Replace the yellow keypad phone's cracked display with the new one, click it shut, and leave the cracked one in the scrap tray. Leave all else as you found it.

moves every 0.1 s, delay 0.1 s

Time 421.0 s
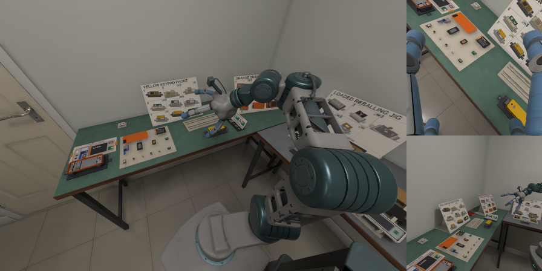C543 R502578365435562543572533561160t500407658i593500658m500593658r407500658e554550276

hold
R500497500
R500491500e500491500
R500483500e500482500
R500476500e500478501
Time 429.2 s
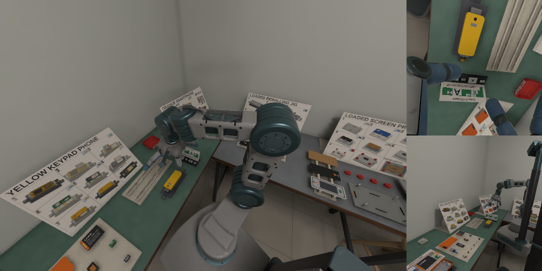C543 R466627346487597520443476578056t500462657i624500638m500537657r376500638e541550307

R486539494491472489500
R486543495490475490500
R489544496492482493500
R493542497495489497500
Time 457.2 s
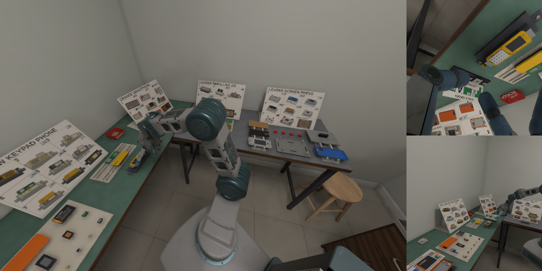C543 R426643381468586538413457524024t500478658i624500638m500522657r376500638e504556325

B500500570
R499500500 B500500575
B500500578
B500500579
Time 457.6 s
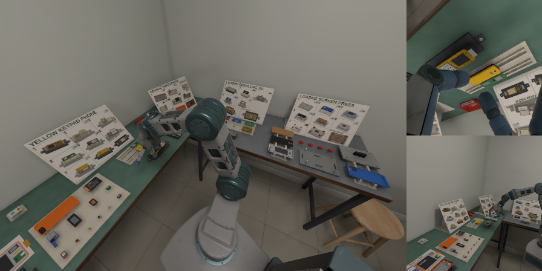C543 R425643381468587538413457524024t500478658i624500638m500522657r376500638e504556325

B500500580
B500500581
B500500580
B500500577
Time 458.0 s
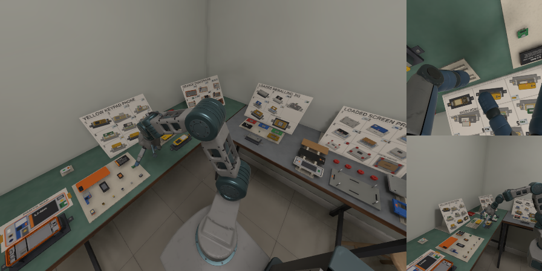C543 R425643381468587538413457524024t500478658i624500638m500522657r376500638e504556325

B500500574
B500500571
B500500566
B500500559
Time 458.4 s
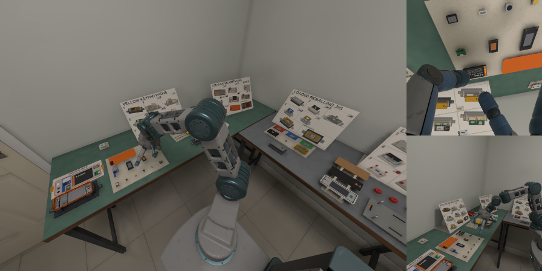C543 R425643381468587538413457524024t500478658i624500638m500522657r376500638e504556325

R501500500 B500500552
B500500545
B500500538
B500500529
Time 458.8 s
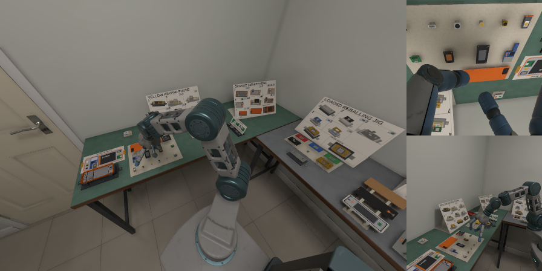C543 R425643381468587538413457524024t500478658i624500638m500522657r376500638e504556325

R501500501 B500500520
B500500511
R501500501 B502500504
B509500499
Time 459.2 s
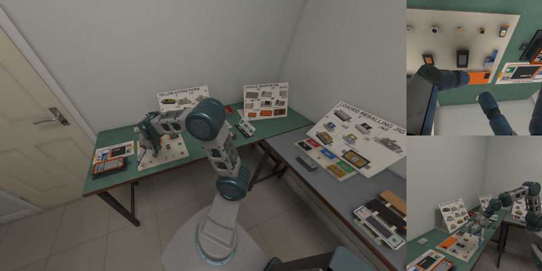C543 R426643381468587538413457524024t500478658i624500638m500522657r376500638e504556325

B521500497
B533500495
B543500494
B551500493
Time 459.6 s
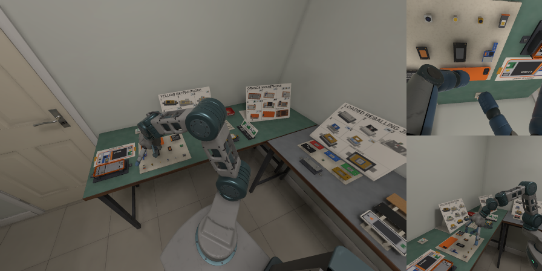C543 R426643381468586539413457524024t500478658i624500638m500522657r376500638e504556326

B558500493
B562500493
B563500493
B561500492
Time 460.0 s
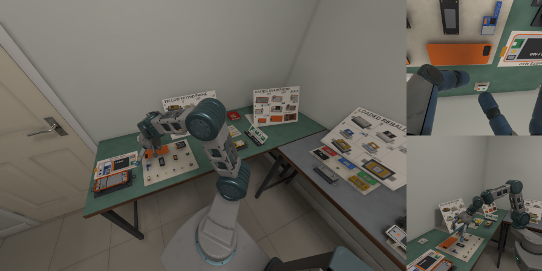C543 R426643381468586538413457524024t500478658i624500638m500522657r376500638e504556325

B557500493
B550500494
B542500495
B531500496
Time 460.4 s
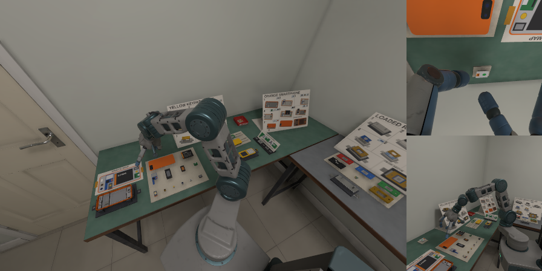C543 R426643381468587538413457524024t500478658i624500638m500522657r376500638e505556325

B519500498
hold
hold
hold
